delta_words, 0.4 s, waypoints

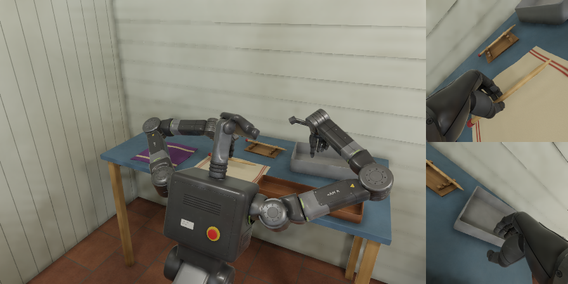R 443 578 1151, 3 100 6, 51 -7 86, 41, tips 15 19 124, 21 75 125, 4 75 125, -12 76 122, -27 78 109. L 72 667 1267, 3 100 4, -54 4 -84, 8, tips 15 -34 125, 20 -57 126, 4 -56 125, -12 -54 122, -28 -53 109. Base. Camera 1570, 0 42 91, 100 0 0

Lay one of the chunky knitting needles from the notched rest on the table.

R right 0 open 1t500500500i500500500m500500500r500500500l500500500 L left 31 down 22 near 33 tipnear 2 ccw 1 tipleft 1 close 8t499488496i500508497m500501500r500502500l500499500
